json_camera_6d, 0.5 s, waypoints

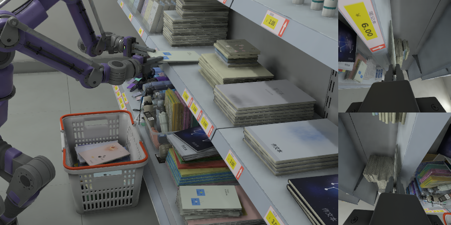R -36 -204 1694, 63 -27 72, -8 91 41, 7. L -70 -247 1784, 84 28 -47, 7 -91 -41, 7. Camera 1040, 3 -90 -43
{"right": {"position": [-0.036, -0.204, 1.694], "rotation": [0.770, 0.312, -0.557, -0.075, 0.911, 0.405], "gripper": 0.007}, "left": {"position": [-0.070, -0.247, 1.784], "rotation": [0.542, -0.311, 0.781, 0.074, -0.908, -0.413], "gripper": 0.007}}

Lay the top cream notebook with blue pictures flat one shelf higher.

{"right": {"position": [-0.037, -0.191, 1.700], "rotation": [0.769, 0.295, -0.568, -0.038, 0.907, 0.420], "gripper": 0.000}, "left": {"position": [-0.069, -0.234, 1.790], "rotation": [0.544, -0.330, 0.772, 0.054, -0.904, -0.425], "gripper": 0.000}}
